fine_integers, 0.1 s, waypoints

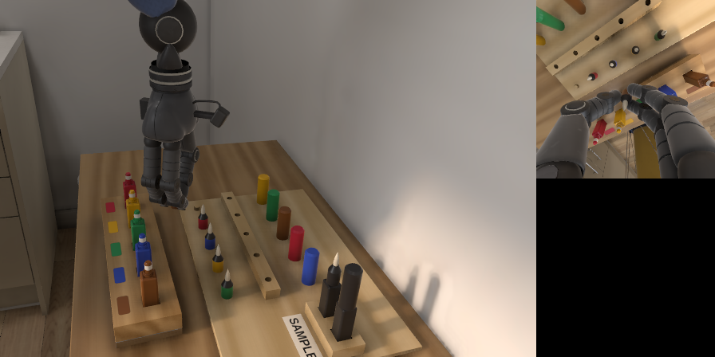R 655 8 130, 1 0 -100, -35 -94 -1, 8, tips 0 -18 178, 15 12 178, -15 12 178. Camera 718 -652 517, 11 87 -47, 99 -9 6
65461,805,12997,-30847,5642,-153,751,0,-1812,17842,1517,1189,17783,-1517,1188,17844

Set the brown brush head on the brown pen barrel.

64596,-3966,14537,-31390,-135,12,0,0,-1591,17726,1517,974,17732,-1517,1074,17765
